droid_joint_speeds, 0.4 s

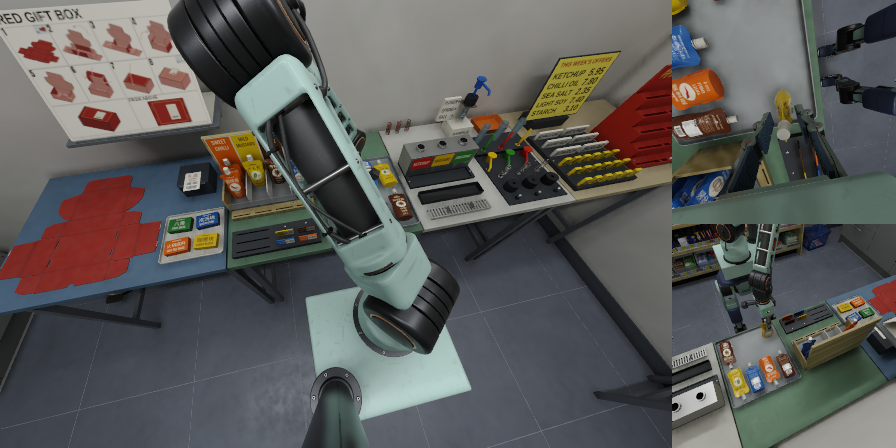R joints -41 42 -47 126 -124 -36 39, 411 3 114, 0 0 -100, -100 -5 0, 40. Torso joints 439. Base. Camera -15 121 758, 49 -10 -87, -20 -98 0

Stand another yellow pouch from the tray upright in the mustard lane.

[0.03, 0.03, 0.04, 0.00, 0.05, 0.03, -0.04, 0.71, 0.000, 0.000, 0.000, 0.000]
